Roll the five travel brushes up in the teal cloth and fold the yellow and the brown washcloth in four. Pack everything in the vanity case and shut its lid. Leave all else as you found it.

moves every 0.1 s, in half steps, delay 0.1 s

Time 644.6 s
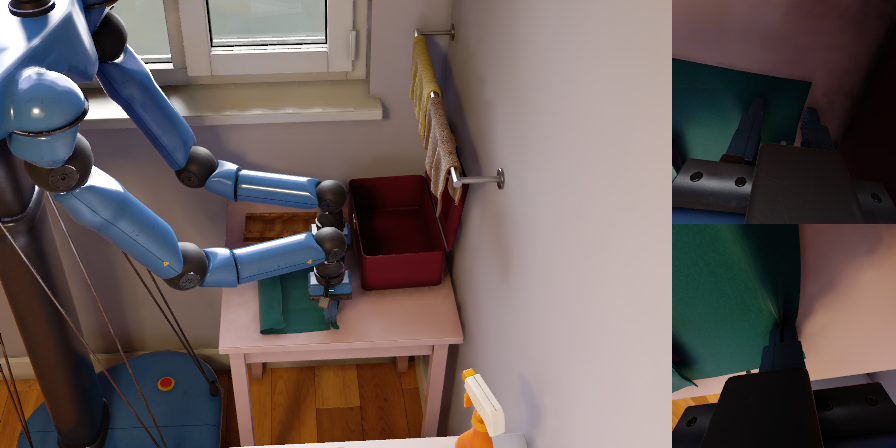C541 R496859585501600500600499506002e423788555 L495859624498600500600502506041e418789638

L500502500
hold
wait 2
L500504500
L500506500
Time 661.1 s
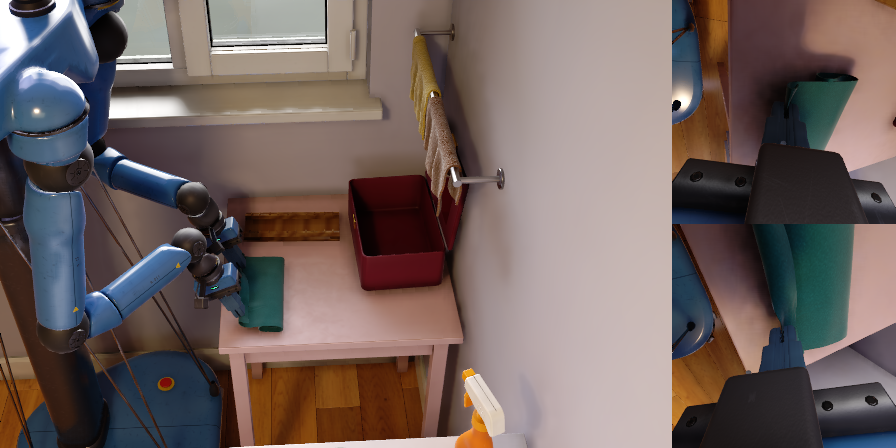C541 R444853584540591502591459505002e369797522 L441853623540591502591460505003e348794661

R498502501500500500512 L498504501500500500519
R498504501 L500504500
R500504500 L500504500
hold
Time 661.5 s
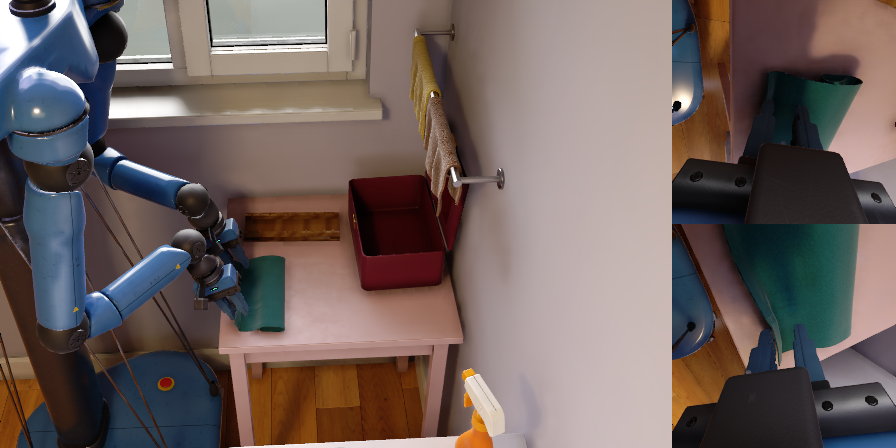C541 R444854584540592502591460505022e369797522 L441854623540591502591460505022e348794661

R500500500
hold
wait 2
R489500499 L489498499
R479498497500500500505 L479496499500500500507
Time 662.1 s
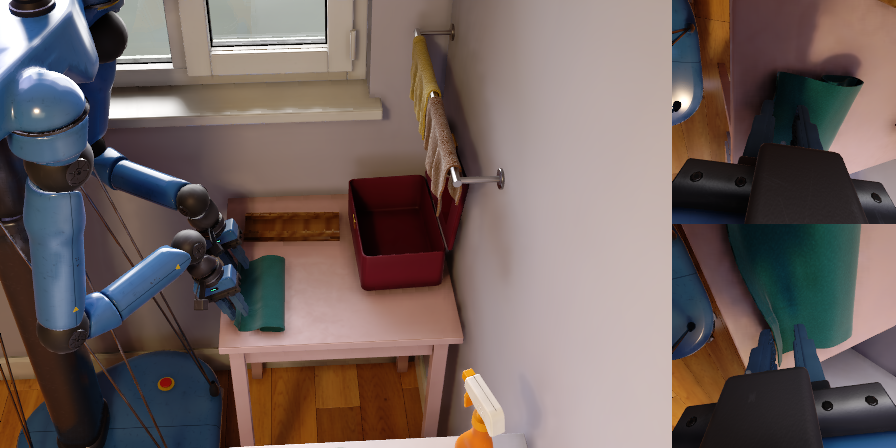C541 R444854584540592502591460505022e369797522 L441854623540591502591460506022e348794661

R472490495 L470490498501500502500
R469480492500500500508 L466480497501500504514
R502500501 L498500501500500500500
hold
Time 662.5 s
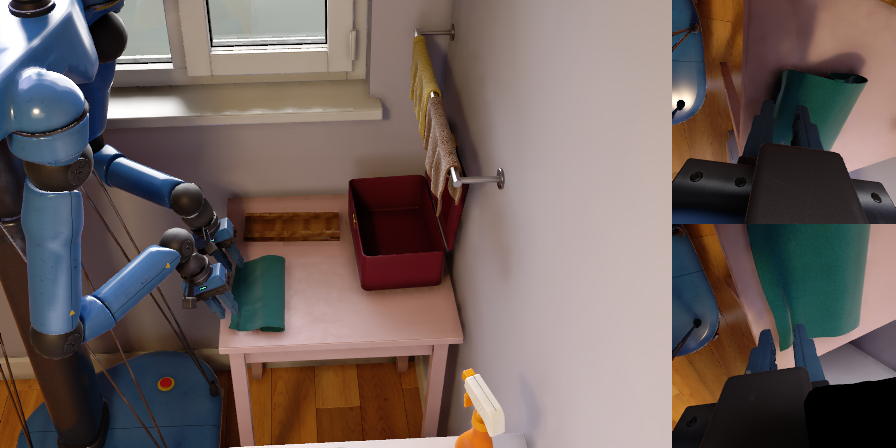C541 R438852583540591502591460505027e367796517 L438853622541591502591459506030e347793663

R509506502
L497504503
hold
L500500500500500500500
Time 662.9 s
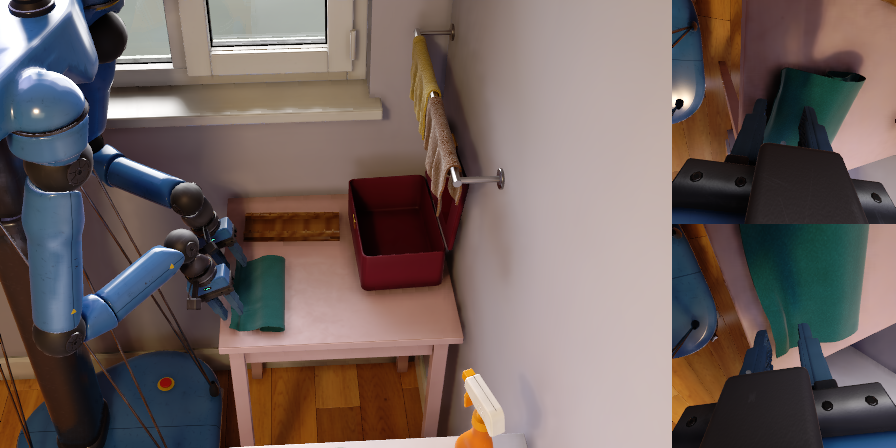C541 R440853583540592502591460505030e368797519 L438852622541591502591459506036e347793663

R500500500
L504496499
hold
hold
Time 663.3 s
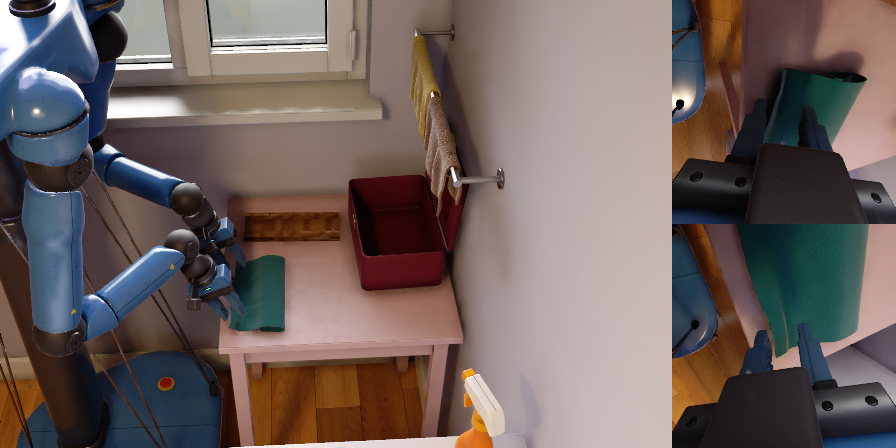C541 R440854583540592502591460505030e368797519 L438852622541591502591459506036e347793663

hold
L517490508500500515500
L533480514499500527500
L525484510499500521500
